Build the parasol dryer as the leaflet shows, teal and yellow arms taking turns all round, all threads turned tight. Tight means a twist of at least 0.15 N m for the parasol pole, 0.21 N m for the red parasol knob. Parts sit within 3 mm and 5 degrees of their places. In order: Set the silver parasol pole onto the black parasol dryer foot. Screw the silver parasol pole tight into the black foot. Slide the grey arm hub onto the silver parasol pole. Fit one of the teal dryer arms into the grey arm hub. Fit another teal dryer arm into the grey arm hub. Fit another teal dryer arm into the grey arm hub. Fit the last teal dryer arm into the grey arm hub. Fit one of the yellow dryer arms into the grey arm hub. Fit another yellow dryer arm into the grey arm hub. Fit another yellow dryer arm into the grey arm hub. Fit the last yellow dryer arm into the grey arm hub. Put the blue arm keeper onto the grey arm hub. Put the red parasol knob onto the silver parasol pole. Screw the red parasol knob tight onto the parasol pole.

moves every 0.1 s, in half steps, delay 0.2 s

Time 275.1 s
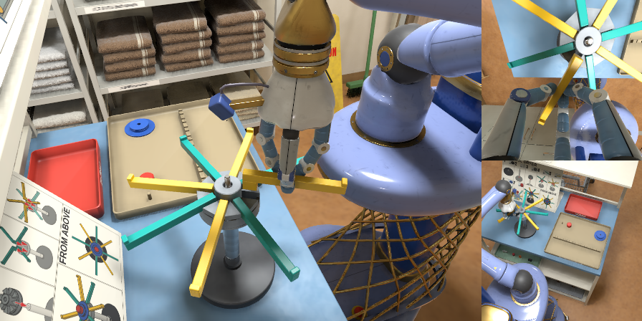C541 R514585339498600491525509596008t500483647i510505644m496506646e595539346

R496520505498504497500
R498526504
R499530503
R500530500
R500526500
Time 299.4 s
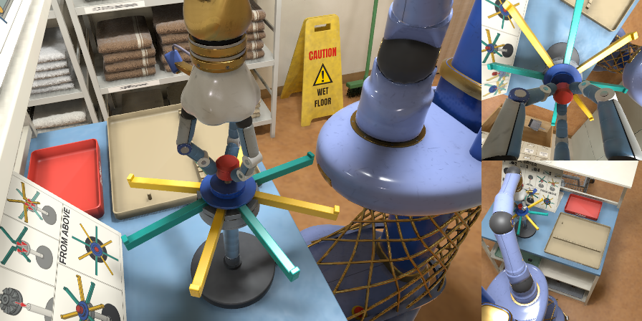C541 R492582343499600501598501521025t500482646i518512646m480512646e559505387

R501510502
R501510502
R500506500
R500504500
Rt500508497i489494495m511495496
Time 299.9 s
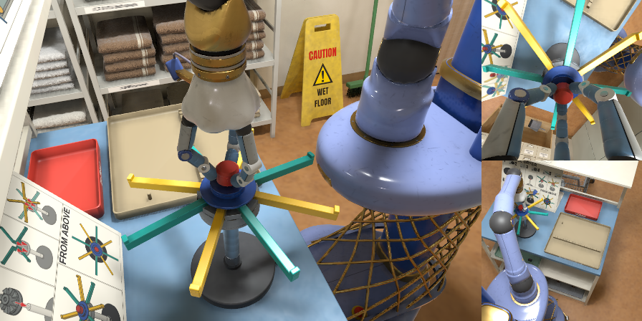C541 R492585343499600501598501521025t500482646i518512646m480512646e558506387

hold
Rt500509496i487494494m513494494
Rt500511495i485493493m514493493
R500500500500512500500t500514493i482491491m518491491
R501500502500534500500i482490490
R501500502500562500500m518490491
R500500504500592500500i481491490
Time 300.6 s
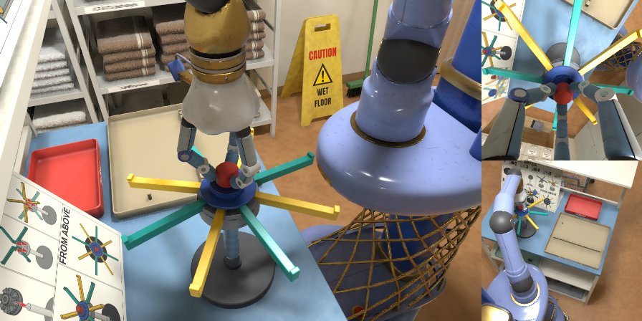C541 R492585343499600501599501515025t500482646i518511646m481512646e558506386

R502500503500610500500e511504484
R502500503500618500500
R504500502502618499500
R504500502502618499500
R504500502500616500500e514506480
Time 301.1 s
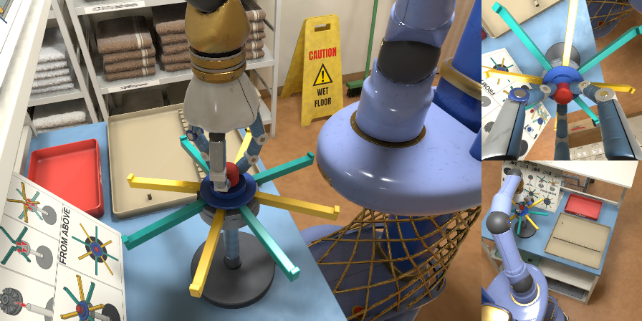C541 R492585343500600501573501432025t500482646i518511646m481512646e560506384

R504500502500616500500
R503500501500616500500
R503500501500616500500
R504500500502618499500e515510475
R503500498501618497500
